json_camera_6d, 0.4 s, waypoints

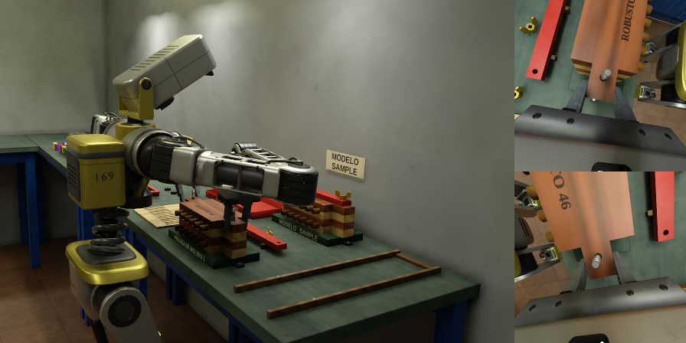R -60 147 1430, -13 92 36, 85 -8 52, 44. L -218 91 1679, 27 91 -31, -85 8 -52, 44. Base. Camera 1400, 3 -98 -19
{"right": {"position": [-0.060, 0.147, 1.430], "rotation": [-0.508, -0.373, 0.776, 0.851, -0.078, 0.520], "gripper": 0.044}, "left": {"position": [-0.218, 0.091, 1.679], "rotation": [0.453, -0.405, -0.794, -0.849, 0.076, -0.523], "gripper": 0.044}, "base": [0.000, 0.000, 0.000]}

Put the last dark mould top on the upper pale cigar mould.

{"right": {"position": [-0.059, 0.146, 1.430], "rotation": [-0.511, -0.388, 0.767, 0.848, -0.083, 0.523], "gripper": 0.064}, "left": {"position": [-0.219, 0.091, 1.680], "rotation": [0.453, -0.398, -0.798, -0.851, 0.074, -0.520], "gripper": 0.064}, "base": [0.000, 0.000, 0.000]}
